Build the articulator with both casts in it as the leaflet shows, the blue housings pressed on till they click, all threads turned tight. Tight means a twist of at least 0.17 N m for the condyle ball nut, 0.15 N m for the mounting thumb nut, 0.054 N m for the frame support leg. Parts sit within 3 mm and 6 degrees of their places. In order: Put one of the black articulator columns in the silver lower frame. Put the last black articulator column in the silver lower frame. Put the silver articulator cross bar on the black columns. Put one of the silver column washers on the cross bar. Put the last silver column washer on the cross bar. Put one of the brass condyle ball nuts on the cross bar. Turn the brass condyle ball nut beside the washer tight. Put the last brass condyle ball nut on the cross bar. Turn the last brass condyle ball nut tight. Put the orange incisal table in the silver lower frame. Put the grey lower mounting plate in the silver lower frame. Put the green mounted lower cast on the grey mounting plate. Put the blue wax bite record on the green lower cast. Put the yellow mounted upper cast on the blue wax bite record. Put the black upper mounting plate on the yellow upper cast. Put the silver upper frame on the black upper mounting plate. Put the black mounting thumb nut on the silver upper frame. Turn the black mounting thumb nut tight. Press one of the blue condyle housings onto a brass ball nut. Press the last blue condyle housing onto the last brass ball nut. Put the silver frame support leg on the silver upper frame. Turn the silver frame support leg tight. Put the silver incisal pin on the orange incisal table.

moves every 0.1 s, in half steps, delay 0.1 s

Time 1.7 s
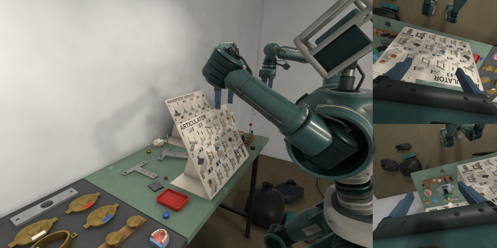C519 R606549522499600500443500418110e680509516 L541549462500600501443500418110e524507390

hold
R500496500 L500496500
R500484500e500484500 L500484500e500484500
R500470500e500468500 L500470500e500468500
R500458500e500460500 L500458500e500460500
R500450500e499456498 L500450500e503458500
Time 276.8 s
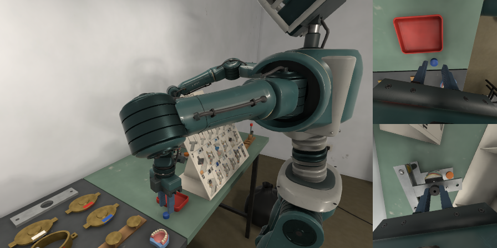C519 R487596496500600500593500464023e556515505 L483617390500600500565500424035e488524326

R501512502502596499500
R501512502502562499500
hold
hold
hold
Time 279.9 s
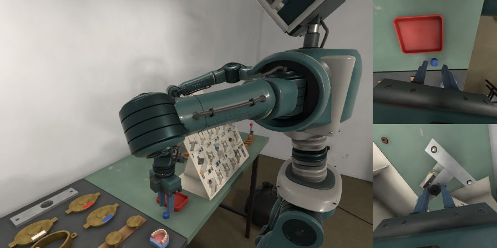C519 R487596496500600500429500571030e558520508 L483617390500600500564500424035e488524326

R500500500499396498500
R500500500499396498500
R500500500500396500500
R500500500500396500500e501500502
R500500500497396500500
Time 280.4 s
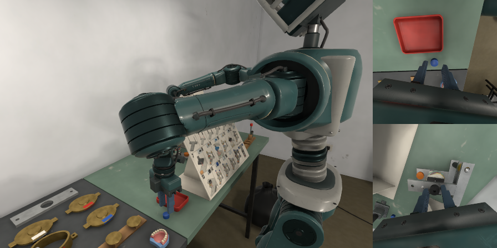C519 R487596496500600500402500478030e558522508 L483617390500600500565500424035e488524326

R500500500497394500500
R500500500499396498500
R500500500499400498500
R500502500500424500500
R500504500500454500500
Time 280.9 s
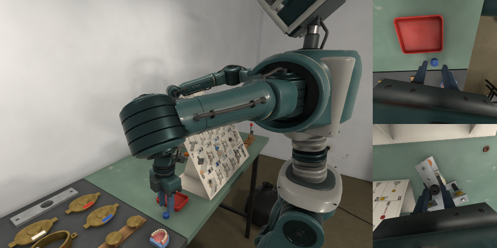C519 R487596496500600500465500406030e558523508 L483617390500600500565500424035e489525326

R500504500500478500500
hold
hold
R500500500500500500470
hold
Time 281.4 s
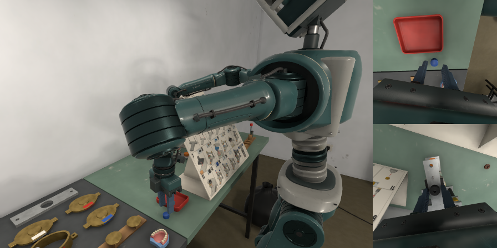C519 R487596496500600500486500401029e558524508 L483617390500600500565500424035e488525326

hold
hold
hold
R500506500
R500510500500508500500
R500512500500544500500
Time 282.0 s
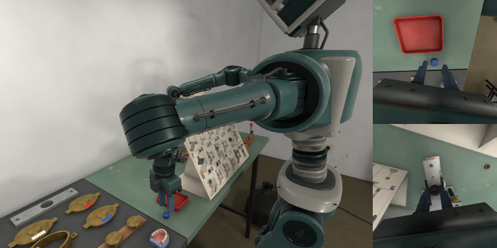C519 R487596496500600500485500401023e558524508 L483617390500600500564500424035e488525326

R500512500500582500500e498496497
R500512500500600500500
R500512500501604502500
R500512500503604500500
R500512500500602500500
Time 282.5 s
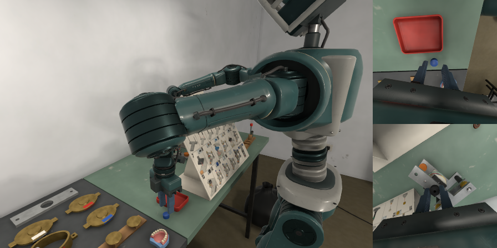C519 R487596496500600500418500442023e558523508 L484617390500600500564500424035e488524326

R500512500500604500500
R500512500501604502500
R499512498503604500500
R499512498500602500500
R500512500501604502500
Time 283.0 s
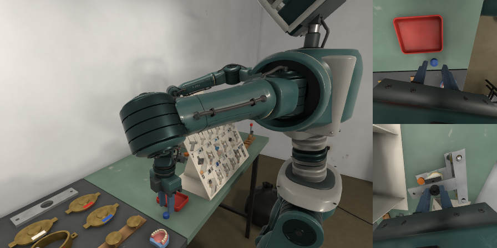C519 R487596496500600500407500536023e557522508 L484617390500600500564500424035e488524326

R500512500501604502500e498494497 Le500502500
R499512498501602502500
R499512498503604500500
R498512501503604500500
R498512501503604500500
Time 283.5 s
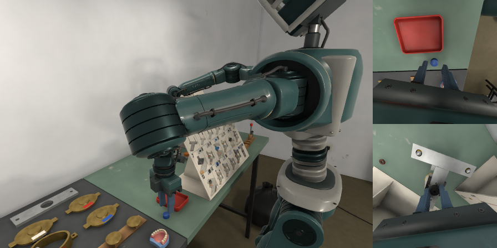C519 R487596496500600500488500599023e557520507 L483617390500600500564500424035e488524326

R498512501503604500500
R498512501503604500500
R498512501503604500500
R498512501503604500500
R498512501503604500500e497492492
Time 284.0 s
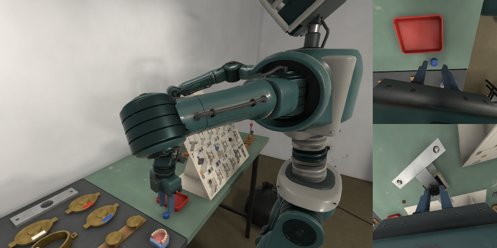C519 R487596496500600500569500573023e557519507 L484617390500600500565500424035e488524326

R500512503500604500500e495492494
R500512503500602500500
R500512503503602500500
R500512503503604500500
R501512502502604499500
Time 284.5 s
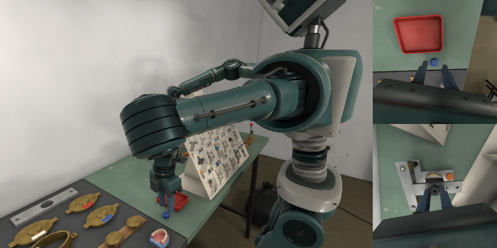C519 R487597496500600500599500484023e556516506 L484617390500600500565500424035e489525326

R501512502502606499500
R501512502502598499500
R501512502502560499500
hold
hold
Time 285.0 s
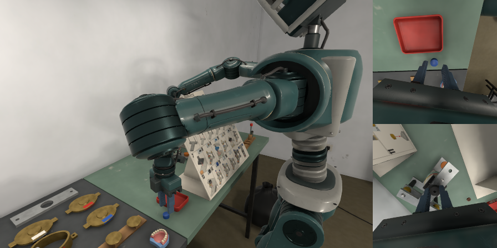C519 R486597496500600500560500420023e556514504 L483617390500600500565500424035e489525326

hold
R501506502
R501502502500500500510
R501500502500502500507
hold
hold
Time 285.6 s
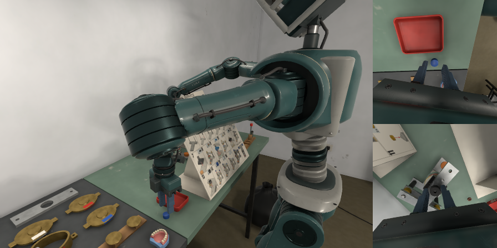C519 R487597496500600500560500420030e556514505 L483617390500600500564500424035e488525326

R500500500500496500500
R500498500500484500500
R500496500500466500500
R500496500500436500500
R500500500499410498500
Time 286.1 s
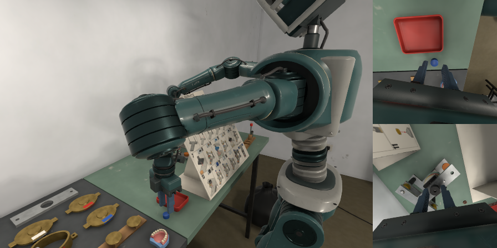C519 R487596496500600500580500440030e556514505 L483617390500600500565500424035e489525326

R500502500499398498500
R500502500500396500500
R500500500498394501500
R500500500497396500500
R500500500499396498500
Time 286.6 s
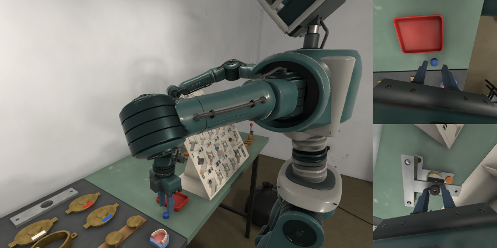C519 R487596496500600500594500534030e557517507 L483617390500600500565500424035e489525326

R500500500500396500500
R500500500500396500500
R500500500499396498500e499502498
R500500500497394500500
R500500500497394500500
